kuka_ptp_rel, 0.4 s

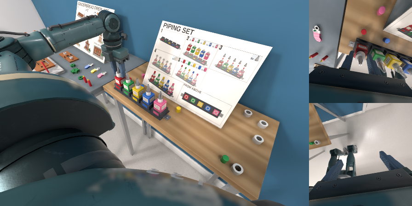R joints 119 80 -82 127 -63 115 -127, 287 -326 242, 0 0 -100, 0 -100 0, 110. L joints 45 88 -40 94 88 -96 12, 377 529 89, -1 1 -100, 11 -99 -1, 39. Torso joints 364. Base. Camera 90 54 433, 52 47 -72, 67 -75 0

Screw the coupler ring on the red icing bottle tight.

L: PTP_REL {A1 -0.81, A2 0.59, A3 0.40, A4 0.46, A5 0.63, A6 0.98, A7 -35.07}
L: GRIP(24.5)
